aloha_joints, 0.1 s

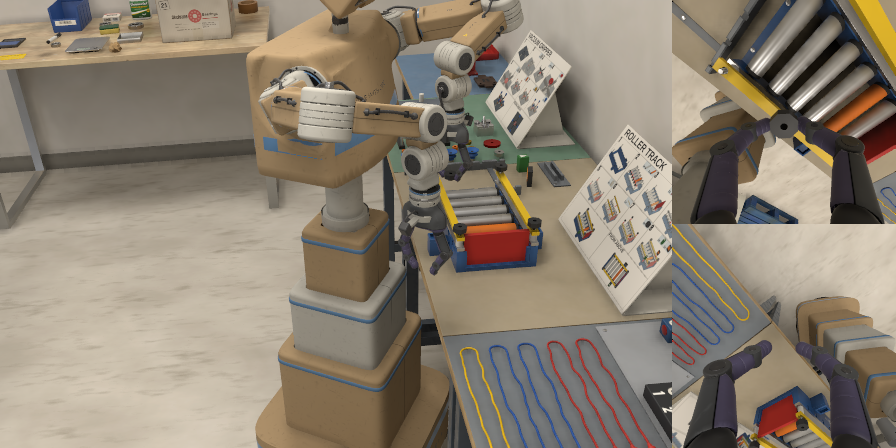R joints 118 48 -123 119 -70 10 -12, 342 -328 185, 0 0 -100, -98 18 0, 27, tips 0 -22 146, 0 21 147. L joints 106 12 -109 133 -68 0 15, 245 135 156, 0 0 -100, 97 -24 0, 25, tips 0 21 145, 0 -20 146. Torso joints 575. Base. Camera 757 -1476 995, -41 76 -50, 90 44 -5
[1.849, 0.201, -1.908, 2.324, -1.185, 0.006, 0.265, 0.20, 0.000, 0.021, 0.145, 0.000, -0.020, 0.146, 2.055, 0.833, -2.154, 2.074, -1.227, 0.169, -0.210, 0.22, 0.000, -0.022, 0.146, 0.000, 0.021, 0.147, 0.575, 0.000, 0.000, 0.000]

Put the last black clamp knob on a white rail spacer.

[1.849, 0.197, -1.907, 2.322, -1.185, 0.006, 0.266, 0.08, 0.000, 0.003, 0.138, 0.000, 0.008, 0.133, 2.056, 0.835, -2.155, 2.076, -1.227, 0.167, -0.210, 0.22, 0.000, -0.022, 0.146, 0.000, 0.022, 0.147, 0.575, -0.001, 0.000, 0.112]
